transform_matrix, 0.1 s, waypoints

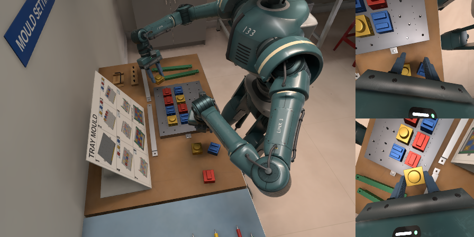R 437 -187 101, -24 32 -92, 79 61 1, 45. L 277 150 78, -11 -28 -95, -92 39 0, 46. Base. Camera 426 718 832, -5 -65 -76, -99 15 -6
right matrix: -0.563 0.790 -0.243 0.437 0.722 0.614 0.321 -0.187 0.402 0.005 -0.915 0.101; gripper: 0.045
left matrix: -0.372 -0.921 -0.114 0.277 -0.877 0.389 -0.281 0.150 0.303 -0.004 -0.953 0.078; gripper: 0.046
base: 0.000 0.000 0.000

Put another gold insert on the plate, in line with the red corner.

right matrix: -0.806 0.468 -0.361 0.369 0.427 0.883 0.193 -0.167 0.409 0.001 -0.913 0.101; gripper: 0.036
left matrix: -0.462 -0.866 -0.195 0.259 -0.798 0.501 -0.334 0.198 0.387 0.001 -0.922 0.073
